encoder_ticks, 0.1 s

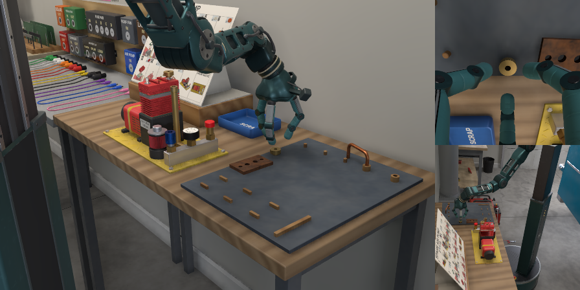R joints -64 32 58 -34 -68 -118, 355 434 52, 0 0 -100, -99 -16 0, 42, tips 0 -29 153, 25 15 153, -25 15 152. Torso joints 787. Base. Camera 253 -648 468, -3 93 -38, 100 2 -3
1321,2407,2705,1657,1278,708,42,0,-29,153,25,15,153,-25,15,152,787,0,0,2048

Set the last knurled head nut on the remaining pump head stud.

1320,2411,2676,1650,1298,725,41,0,-29,152,25,15,152,-25,15,152,787,0,0,2048
